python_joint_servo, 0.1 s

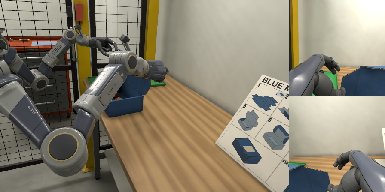R joints 56 67 -62 98 57 -52 61, 621 -187 1058, 39 65 -66, 92 -31 24, 45, tips 15 17 124, 24 77 125, 6 77 125, -10 40 66, -21 39 60. L joints 39 47 -22 90 64 -67 17, 621 221 1066, 36 -73 -58, -91 -14 -39, 44, tips 15 -18 125, 24 -76 125, 6 -76 125, -10 -40 66, -21 -39 59. Torso joints 511. Base. Camera 159 -851 1321, 50 77 -40, 85 -52 6
right.servo_j([0.969, 1.175, -1.081, 1.705, 0.994, -0.905, 1.071])
right.gripper.move(0.045)
right.move_thumb(0.015, 0.017, 0.124)
right.move_index(0.024, 0.077, 0.125)
right.move_middle(0.006, 0.077, 0.125)
right.move_ring(-0.010, 0.040, 0.066)
right.move_little(-0.021, 0.039, 0.060)
left.servo_j([0.674, 0.828, -0.380, 1.571, 1.115, -1.164, 0.301])
left.gripper.move(0.044)
left.move_thumb(0.015, -0.018, 0.125)
left.move_index(0.024, -0.076, 0.125)
left.move_middle(0.006, -0.076, 0.125)
left.move_ring(-0.010, -0.040, 0.066)
left.move_little(-0.021, -0.039, 0.059)
torso.move(0.511)
base.move(0.000, 0.000, 0.000)

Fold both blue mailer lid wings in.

right.servo_j([0.969, 1.175, -1.081, 1.706, 0.992, -0.906, 1.073])
left.servo_j([0.686, 0.892, -0.436, 1.572, 1.004, -1.241, 0.487])
left.gripper.move(0.045)
left.move_thumb(0.015, -0.017, 0.124)
left.move_index(0.024, -0.077, 0.125)
left.move_middle(0.006, -0.077, 0.125)
